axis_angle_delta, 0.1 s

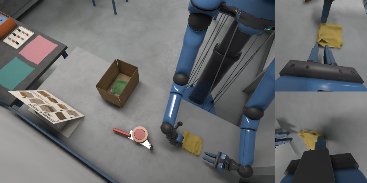R 551 6 28, 0 54 -84, 9 -84 -54, 0. L 545 173 59, 0 -74 -67, -100 -2 2, 22. Base. Camera 823 -96 1239, -35 -26 -90, -51 86 -5

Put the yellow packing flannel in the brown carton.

right position: -0.5 -0.1 1.0; rotation: -0.99 -0.10 -0.06 3.7; gripper: 1.5
left position: -0.1 0.0 0.0
base: 0.0 0.0 0.0
